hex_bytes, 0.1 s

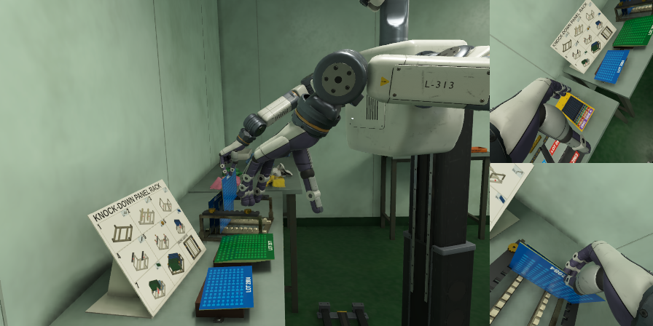R -78 271 1426, -4 100 7, -98 -5 18, 0, tips 15 41 124, 24 53 125, 7 52 125, -10 43 56, -22 41 51. L 58 161 573, 0 100 0, 81 0 -58, 96, tips 15 12 123, 21 -106 124, 4 -106 125, -13 -107 122, -28 -104 102. Base. Camera 1336, -1 16 99, 100 5 0

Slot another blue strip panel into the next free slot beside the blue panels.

7F37F981880182B800FE6800800800800800800800800800800800800800800800800800800800800800000800800800800800800800800800800800800800800800800800800
